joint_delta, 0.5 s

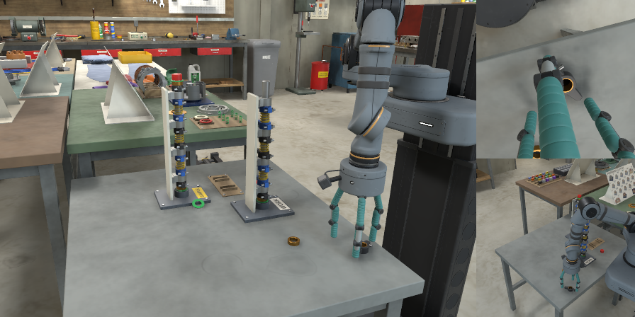R joints 54 -102 59 113 -2 10 -154, 371 117 21, -1 -1 -100, -34 94 0, 90. Torso joints 768. Base. Camera 1031 709 529, -47 -82 -34, -87 49 1

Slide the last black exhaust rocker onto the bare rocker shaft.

R499501511495503492500485 B500500500
